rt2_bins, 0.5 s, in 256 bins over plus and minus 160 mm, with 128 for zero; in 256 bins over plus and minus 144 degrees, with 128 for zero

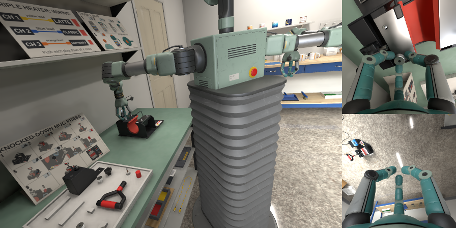R 105 -587 1096, 0 0 -100, 100 -6 0, 14, tips 0 -15 147, 13 8 146, -13 7 146. L 544 474 965, 0 0 -100, -62 -78 0, 25, tips 0 22 146, 17 -10 145, -18 -10 146. Base. Camera -588 534 1372, 87 -32 -38, -39 -91 -15

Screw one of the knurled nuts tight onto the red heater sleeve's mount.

0 128 128 128 128 128 128 229 128 128 128 128 128 128 128 128 128 128 128 128 128 128 184 198 128 129 128 131 126 129 127 127 128 128 128 128
